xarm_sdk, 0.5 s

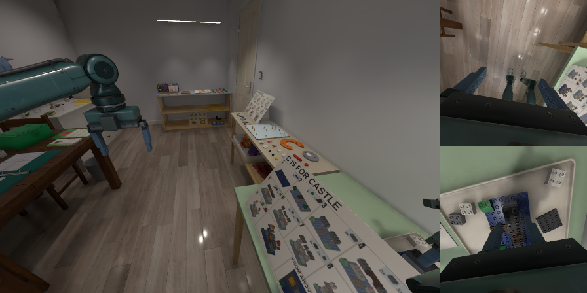R 199 -640 88, 1 -1 -100, -2 -100 1, 46. L 533 184 345, 0 0 -100, 0 -100 0, 110. Base. Camera 118 -17 572, 85 -16 -51, -19 -98 0
right.set_servo_cartesian([198.5, -639.7, 88.0, 179.6, -0.5, -0.9])
right.set_gripper_position(359)
left.set_servo_cartesian([533.3, 183.7, 345.0, -180.0, 0.0, 0.0])
left.set_gripper_position(850)
base.move(0.0, 0.0, 0.0)

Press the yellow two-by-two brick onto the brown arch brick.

right.set_servo_cartesian([156.4, -661.7, 116.9, 179.5, -0.2, 18.3])
left.set_servo_cartesian([533.2, 183.7, 345.0, -180.0, 0.0, 0.0])
base.move(-0.1, 0.0, 0.0)
